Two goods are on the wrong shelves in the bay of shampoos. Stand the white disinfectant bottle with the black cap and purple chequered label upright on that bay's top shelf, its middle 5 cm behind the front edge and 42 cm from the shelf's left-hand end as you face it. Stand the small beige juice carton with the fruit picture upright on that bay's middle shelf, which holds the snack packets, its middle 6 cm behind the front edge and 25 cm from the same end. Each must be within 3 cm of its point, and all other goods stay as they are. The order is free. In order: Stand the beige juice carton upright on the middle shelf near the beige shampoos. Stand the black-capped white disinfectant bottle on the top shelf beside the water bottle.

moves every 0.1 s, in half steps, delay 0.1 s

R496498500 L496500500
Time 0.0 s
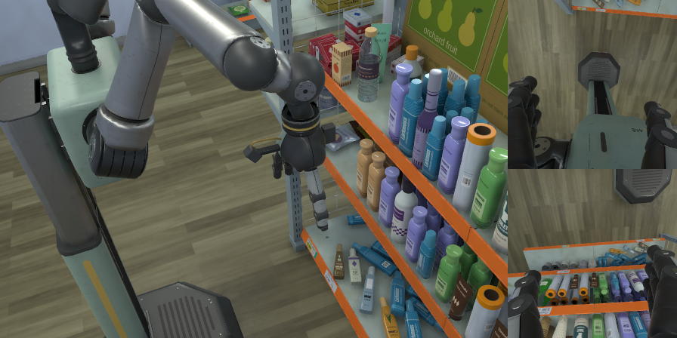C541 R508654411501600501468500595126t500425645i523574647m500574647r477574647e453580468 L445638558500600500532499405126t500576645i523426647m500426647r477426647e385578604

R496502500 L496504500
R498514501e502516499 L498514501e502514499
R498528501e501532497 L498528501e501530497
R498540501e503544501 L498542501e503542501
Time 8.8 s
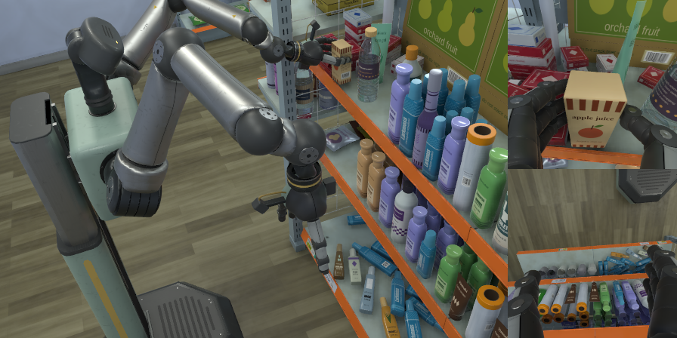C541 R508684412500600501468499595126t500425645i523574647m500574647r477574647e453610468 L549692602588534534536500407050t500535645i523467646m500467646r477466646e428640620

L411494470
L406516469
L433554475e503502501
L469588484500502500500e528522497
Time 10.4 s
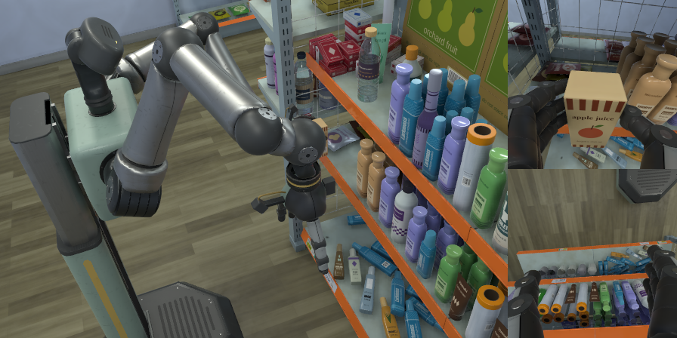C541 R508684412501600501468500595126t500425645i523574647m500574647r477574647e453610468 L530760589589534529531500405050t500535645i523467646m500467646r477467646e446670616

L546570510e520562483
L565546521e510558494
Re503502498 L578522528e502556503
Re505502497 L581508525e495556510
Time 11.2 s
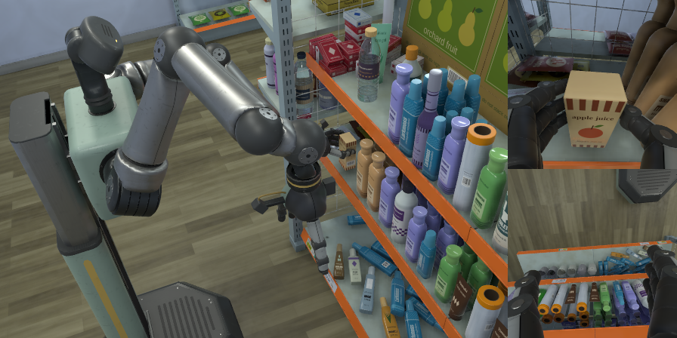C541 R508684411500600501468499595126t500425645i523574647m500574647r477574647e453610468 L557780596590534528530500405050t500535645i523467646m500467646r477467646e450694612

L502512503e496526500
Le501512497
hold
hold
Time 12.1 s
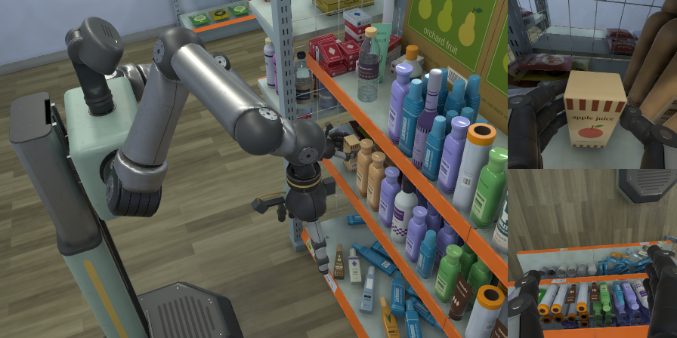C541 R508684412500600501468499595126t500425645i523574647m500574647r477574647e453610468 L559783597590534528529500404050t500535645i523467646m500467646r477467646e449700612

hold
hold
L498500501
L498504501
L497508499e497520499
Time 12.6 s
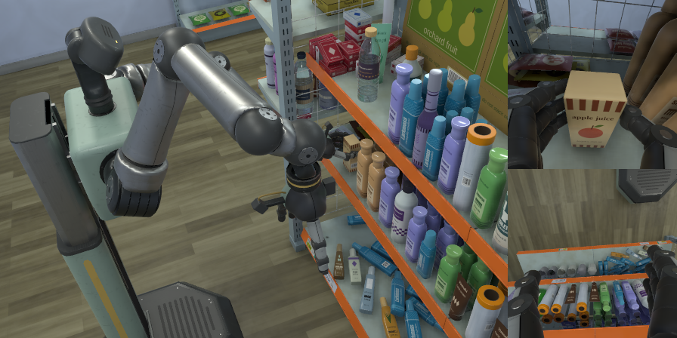C541 R508684411500600501468499595126t500425645i523574647m500574647r477574647e453610468 L559783598590534528529500404050t500535645i523467646m500467646r477467646e449700612

L497508499e497522499
L497508502e497520499
L496496500e500502500
L497496502e502498499
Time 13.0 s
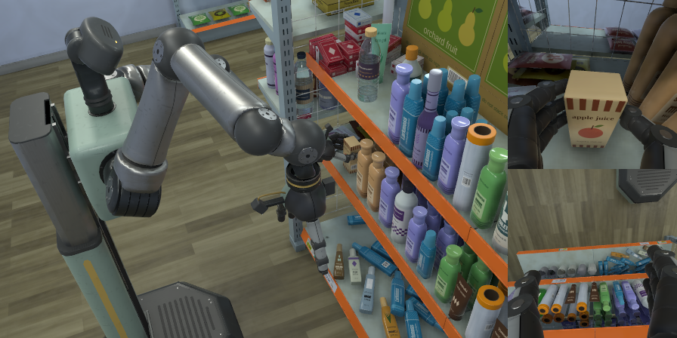C541 R508684411501600501468499595126t500425645i523574647m500574647r477574647e453610468 L559785597590534528530500404050t500535645i523467646m500467646r477467646e449703612

Le504500495
hold
hold
hold
R501498497496500505500t500502500i500498500m500498500r500498500 L498498501t500487498i500508499m500508499r500508499
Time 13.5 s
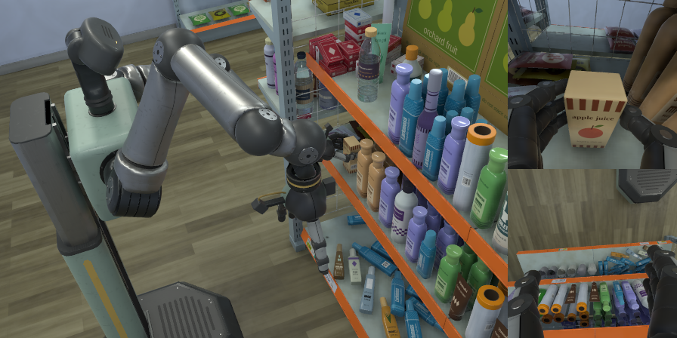C541 R508684411500600501468499595126t500425645i523574647m500574647r477574647e453611468 L559785597590534528529500404050t500535645i523467646m500467646r477467646e449702612

R506500491490498511500t500506500i500494500m500494500r500494500 Lt500497500i500502500m500502500r500502500
R513502487485496514500t500509500i500491500m500491500r500491500 Lt500501500i500499500m500499500r500499500
R517502482481496519500t500510500i500490500m500490500r500490500
R520502479477496524500t500510499i500490499m500490499r500490499 Li500499500m500499500r500499500
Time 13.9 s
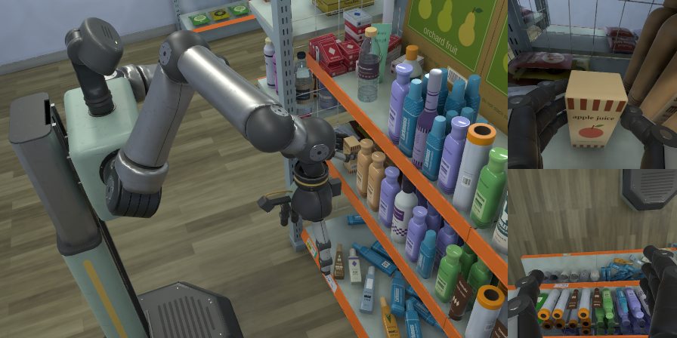C541 R510684410494600494466503594120t500430645i523568647m500568647r477568647e457613469 L559785597590534528529500404053t500537645i523466647m500466647r477466647e449702612

R520504479474496527500t500508500i500490500m500490500r500490500 Lt500500499i500499500m500499500r500499500
R521504480474494527500t500506500i500489500m500489500r500489500 Lt500503500i500496500m500496500r500496500
R521504480472494527500t500506500i500489500m500489500r500489500 L496498500t500508500i500493500m500493500r500493500
R521504480472494527500t500506500i500489500m500489500r500489500 L482494497t500511500i500490500m500490500r500490500
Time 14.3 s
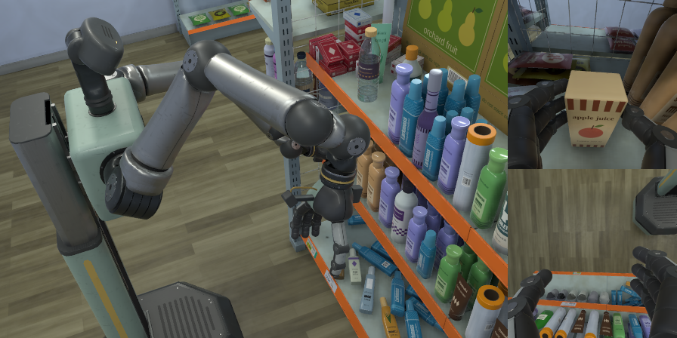C541 R514685404475594476461513591098t500440646i523555647m500555647r477555647e467620470 L559785597590534528529500404056t500538645i523464647m500464647r477464647e449702612

R520504483472492527500t500508500i500489500m500489500r500489500 L464492491i500491500m500491500r500491500
R518504484473492526500t500508499i500489500m500489500r500489500 L446488484t500506500
R517504485473492526500t500509499i500488500m500488500r500488500 L428486478
R517504485473492528500t500510500i500489500m500489500r500489500 L418482477
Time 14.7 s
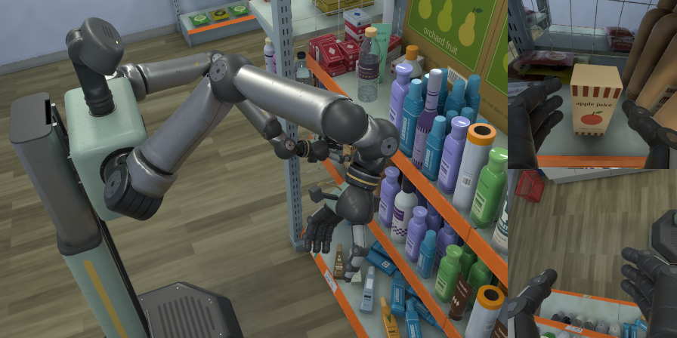C541 R519687400459580457453522586078t500447646i523542647m500542647r477542647e477630473 L552784595590535528529500404075t500547645i523454647m500454647r477454647e447699615

R518506487473492528500t500510500i500495500m500495500r500495500 L414482475
R516506488473492526500t500510500i500496500m500496500r500496500 L420484476
R516506488473490526500t500510500 L426486479
R515506491473490528500t500506500i500499500m500499500r500499500 L446488484
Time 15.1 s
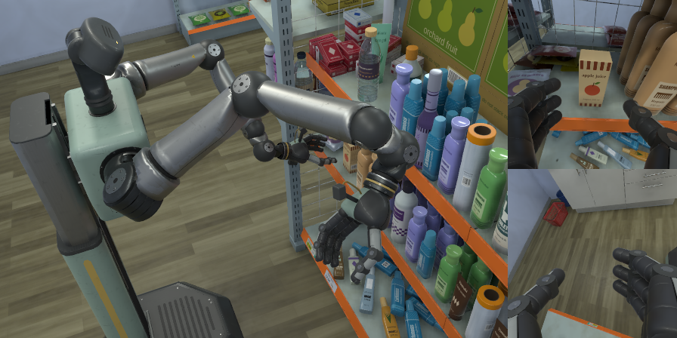C541 R523688396448561440443527578058t500457645i523533647m500533647r477533647e486644477 L535780590590534527529500404077t500548645i523454647m500453647r477453647e445692620

R514506492473490528500t500508499i500494499m500494499r500494499 L465492489
R512508493474490527500t500501500i500499500m500499500r500499500 L481496495
R513508494474490527500t500503500
R510506496473490526500t500503500
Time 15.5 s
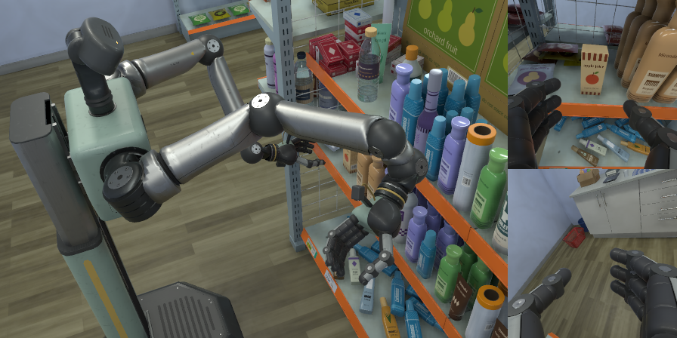C541 R526689393442536427432528567047t500465645i523529646m500529646r477529646e492661482 L527778588590534527529500404077t500548645i523454647m500453647r477453647e445688620

R510506496473488526500t500503500
R507506496474488527500
R506508499474490527500
R504508500476490526500
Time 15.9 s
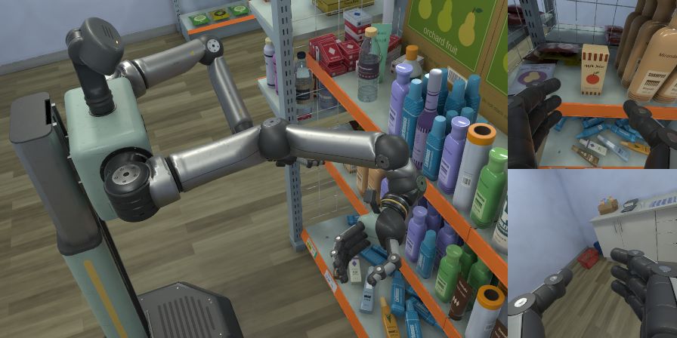C541 R529690392444509417421525556046t500467645i523531647m500531647r477531647e495683486 L527778588590534527529500404077t500548645i523454647m500453647r477453647e445688620

R505506501476488526500
R504506502474488527500
R502508503474488527500
R500506504477486528500
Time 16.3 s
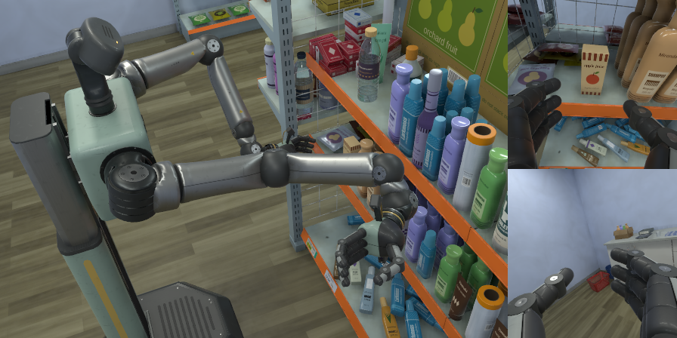C541 R531691392452483414412518545046t500467645i523531647m500531647r477531647e493707487 L527778588590534527529500404077t500548645i523454647m500453647r477453647e445688620

R500506507477486528500
R499506510476486526500
R499506510474486527500
R497504511477488528500
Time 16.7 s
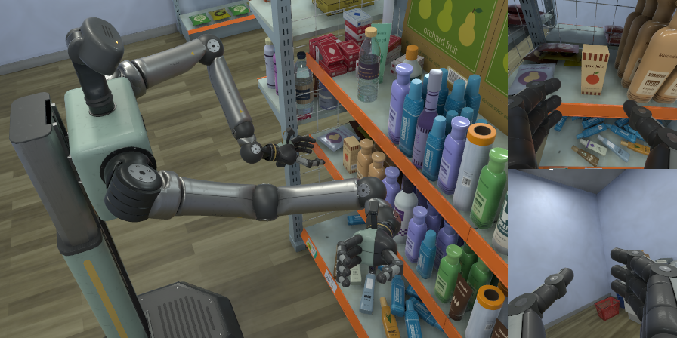C541 R533692394467459415406505533046t500467645i523531647m500531647r477531647e483733483 L527778588590534527529500404077t500548645i523454647m500453647r477453647e445688620

R497506514477486528500
R496504516477486528500
R494504518477486528500
R492504521476486526500
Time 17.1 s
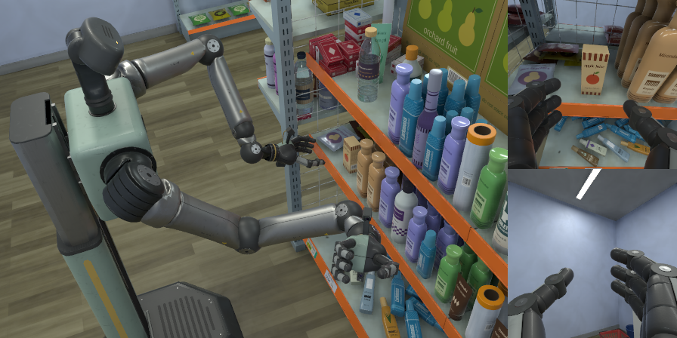C541 R533693397487441421403490524046t500467645i523531647m500531647r477531647e469752473 L527778588590534527529500404077t500548645i523454647m500453647r477453647e445688620

R493506523477484528500
R491504524477484528500
R490502525477486528500
R489502528479486527500
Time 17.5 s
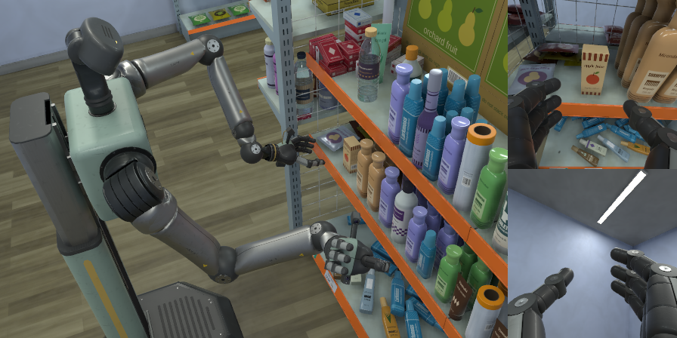C541 R533693402510428432405473516046t500467645i523531647m500531647r477531647e451766461 L527778588590534527529500404077t500548645i523454647m500453647r477453647e445688620

R488502531480484529500
R486500534478484530500
R485500537477484528500
R486500534481486526500
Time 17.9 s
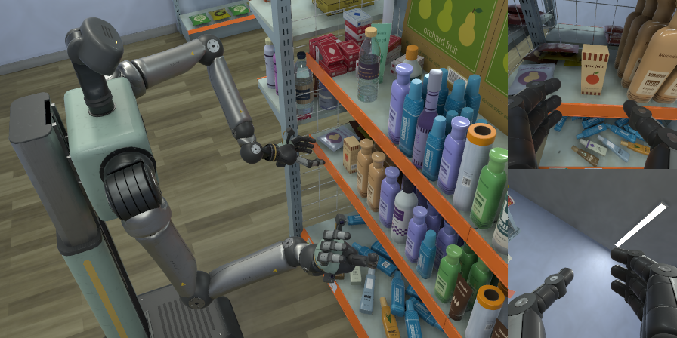C541 R531694409533423446412454511046t500467645i523531647m500531647r477531647e433771447 L527778588590534527529500404077t500548645i523454647m500453647r477453647e445688620

R488500533483488522500
R489498528487490517500
R491498520491494512500
R493498511494496506500
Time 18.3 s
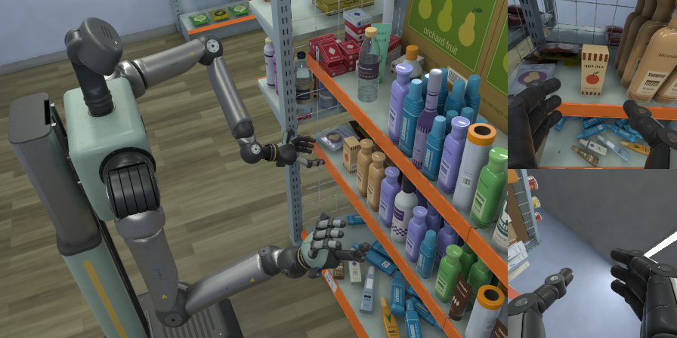C541 R530694417551424459420441510046t500467645i523531647m500531647r477531647e420771436 L527778588590534527529500404077t500548645i523454647m500453647r477453647e445689620

hold
R497498499500500500500
hold
R498498501
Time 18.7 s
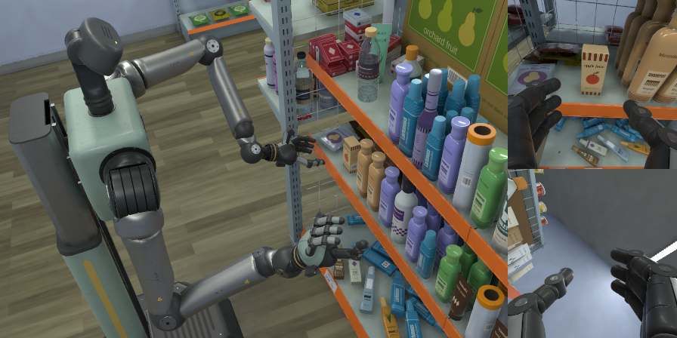C541 R529694418554425462421439510046t500467645i523531647m500531647r477531647e418771434 L527778588590534527529500404077t500548645i523454647m500453647r477453647e445689620

R507496512498498501500
R528494539493492507500
R556492576484484517500
R577492619474478523500e546484472
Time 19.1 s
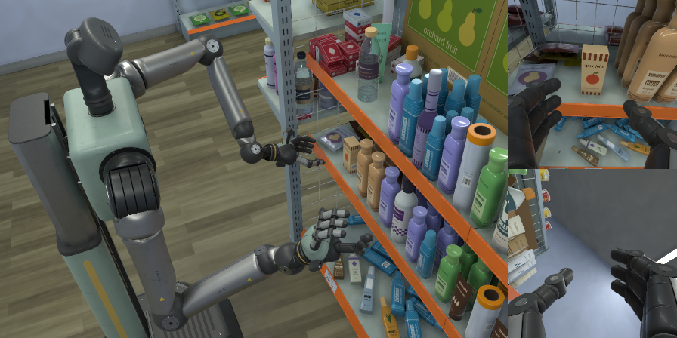C541 R534694424558426467424436509046t500467645i523531647m500531647r477531647e420771433 L527778588590534527529500404077t500548645i523454647m500453647r477453647e445689620

R590498658462472530500e560476461
R592514692446470535500e571468452
R578540708434470538500e574460445
R558570710421472539500e574448441
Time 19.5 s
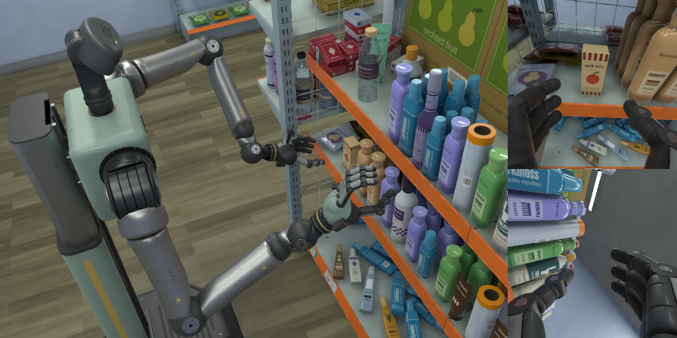C541 R554696461577437502437424518046t500467645i523531647m500531647r477531647e432766426 L527779588590534527529500404077t500548645i523454647m500453647r477453647e445688620

R539604694410476536500e573440439 Le498506501
R521630654404482531500e567436440
R511648610402486527500e559434443
R502652564408490521500e549434449
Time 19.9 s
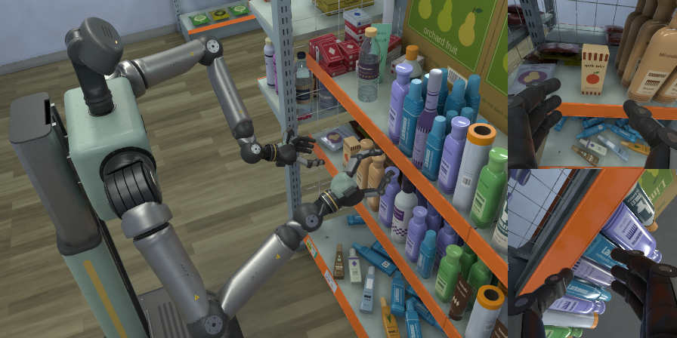C541 R563721499586475545451436558046t500467645i523531647m500531647r477531647e447755414 L527779588590534527529500404077t500548645i523454647m500453647r477453647e445689621

R497638525419492517500e538440455
R495610499433496513500e529452466
R495576489451498509500e520466479
R496538490475498506500e510482489
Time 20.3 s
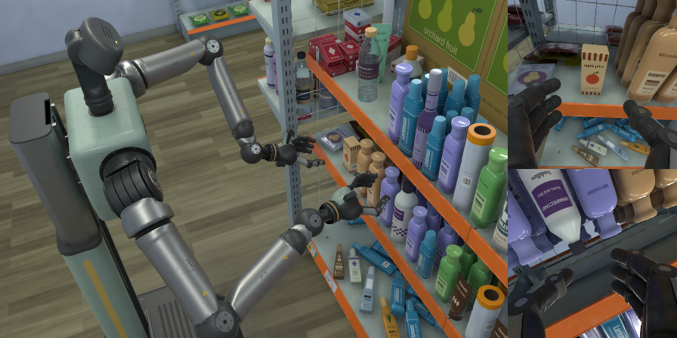C541 R563749503585512551454471584046t500467645i523531647m500531647r477531647e455743405 L527779588590534527529500404077t500548645i523454647m500453647r477453647e445689621

R498514497e505492497
hold
hold
hold
R498496501499500498500
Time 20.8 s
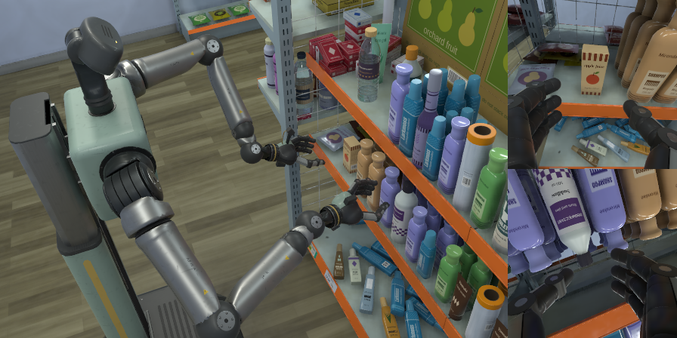C541 R563753502584517551453475585046t500467645i523531647m500531647r477531647e456741403 L527778588590534527529500404077t500548645i523454647m500453647r477453647e445689621

hold
R508496502
R525494506
R541494510
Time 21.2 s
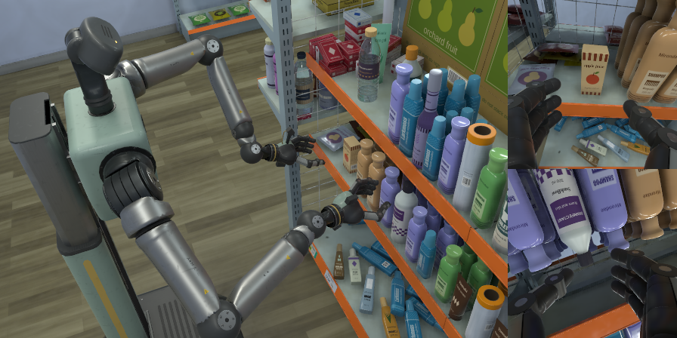C541 R565752503584517551453476585046t500467645i523531647m500531647r477531647e457741405 L527778588590534527529500404077t500548645i523454647m500453647r477453647e445689621

R553496514
R552494515
R542496514
R534498514
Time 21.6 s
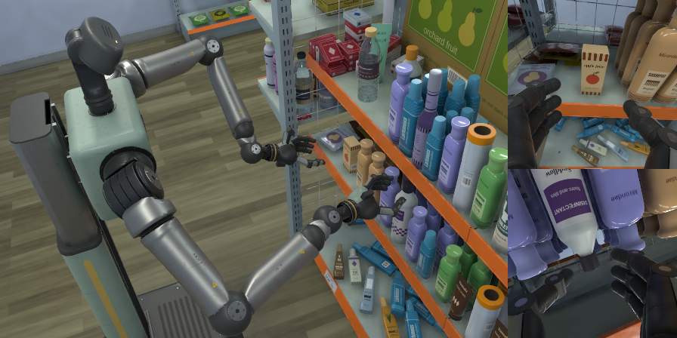C541 R575752505584517551453476585046t500467645i523531647m500531647r477531647e462742410 L527779588590534527529500404077t500548645i523454647m500453647r477453647e445689621

R533498515
R531498516
R527500514
R515498509
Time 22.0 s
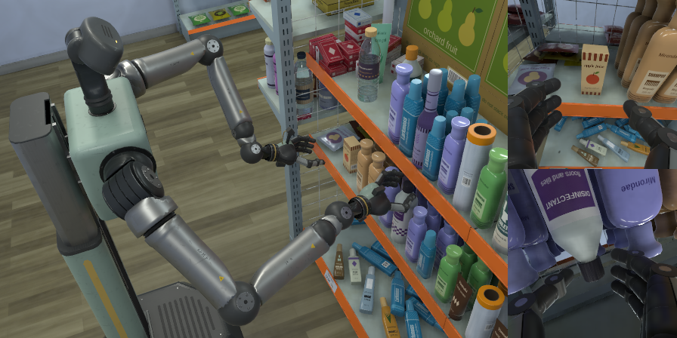C541 R584752509584517551453476585046t500467645i523531647m500531647r477531647e468743418 L527778588590534527529500404077t500548645i523454647m500453647r477453647e445689621

hold
hold
hold
hold
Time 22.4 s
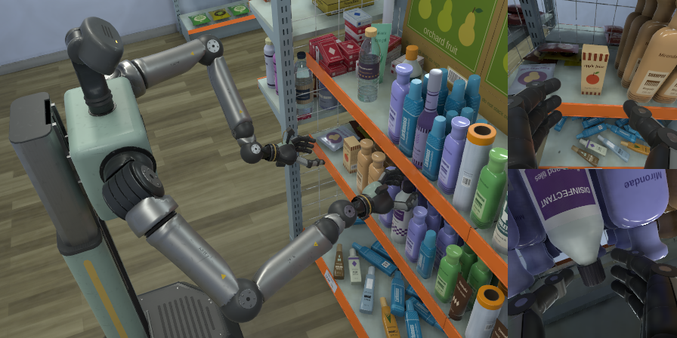C541 R584752509584517551453476585046t500467645i523531647m500531647r477531647e468743419 L527778588590534527529500404077t500548645i523454647m500453647r477453647e445689621

hold
R496496500
hold
R497496499
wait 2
R504498502t500503500i500497500m500497500r500497500
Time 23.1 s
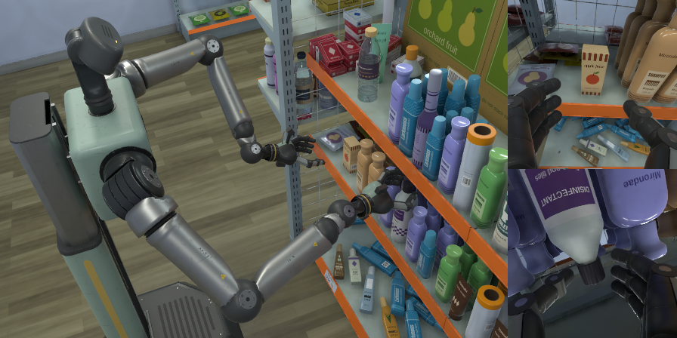C541 R584752509584517551453476585046t500467645i523531647m500531647r477531647e468743419 L527778588590534527529500404077t500548645i523454647m500453647r477453647e445689621

R508498502t500506500i500494500m500494500r500494500
Rt500509500i500490500m500490500r500490500
Rt500511500i500489500m500489500r500489500
Rt500512500i500489500m500489500r500489500
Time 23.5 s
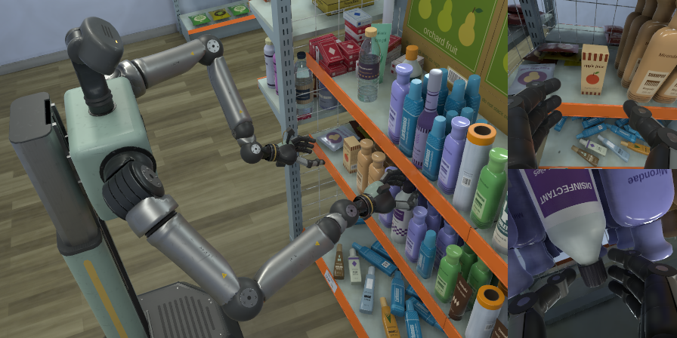C541 R586752509584517551453476585037t500472645i523526647m500526647r477526647e469743420 L527779588590534527529500404077t500548645i523454647m500453647r477453647e445689621

Rt500506498i500498499m500497499r500498499
Rt500515493i500495497m500492496r500495497
Rt500525487i500490495m500484493r500491495
Rt500526486i500488495m500482493r500489495
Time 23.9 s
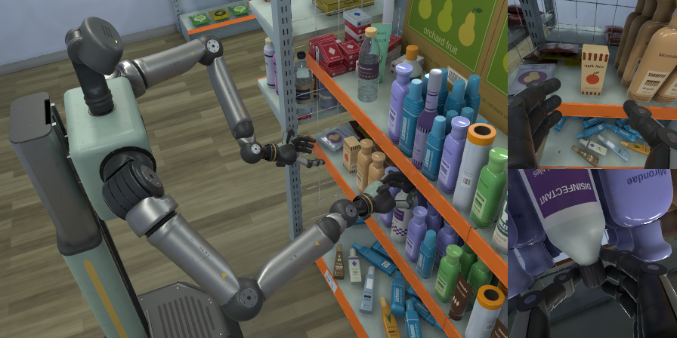C541 R586752509584517551453476585026t500479644i523518646m500523647r477518646e469743420 L527778588590534527529500404077t500548645i523454647m500453647r477453647e445689621

Rt500527486i500484494m500477492r500488496
Rt500526487m500476491
Rt500525488r500496499
Ri500483494r500499500
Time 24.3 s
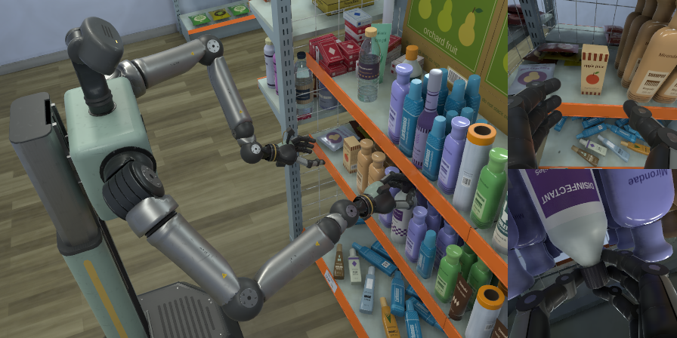C541 R586752509584517551453476585024t500483642i523518645m500524647r477505641e469743420 L527778588590534527529500404077t500548645i523454647m500453647r477453647e445689621

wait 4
R497496502
hold
hold
hold
R495478499
R487462498
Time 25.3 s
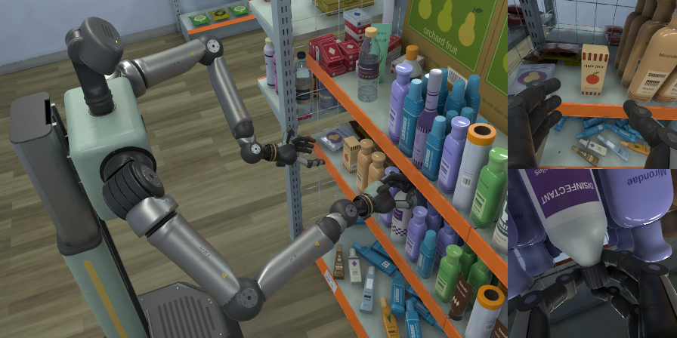C541 R585752509584517551453476585024t500482643i523518645m500524647r477504641e469743420 L527779588590534527529500404077t500548645i523454647m500453647r477453647e445689621

R468458489
R444470481
R421480474t500524489m500475491
R406484469
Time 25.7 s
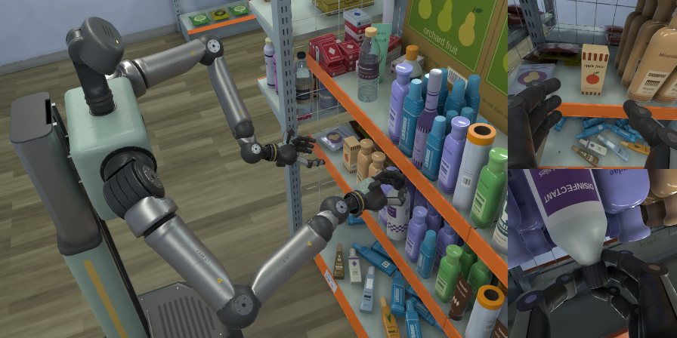C541 R577746507584517551453476585023t500483642i523518646m500524647r477504641e466741414 L527779588590534527529500404077t500548645i523454647m500453647r477453647e445688621

R399480473
R406464485
R431438509e492476472
R456414532
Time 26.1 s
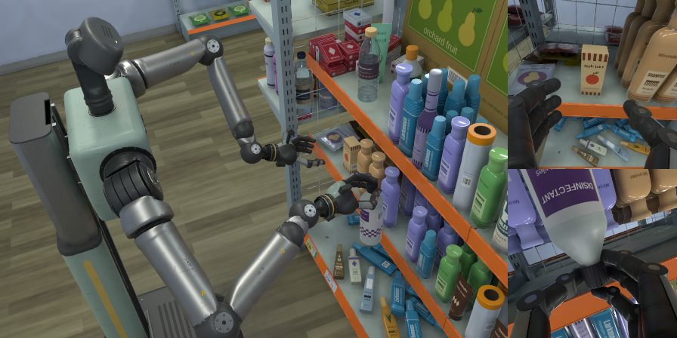C541 R557741502584517551453476585023t500482643i523518646m500523647r477504641e456737400 L527778587590534527529500404077t500548645i523454647m500453647r477453647e445688621

R473402544
R478400549
R481400549
R480402547500498500500
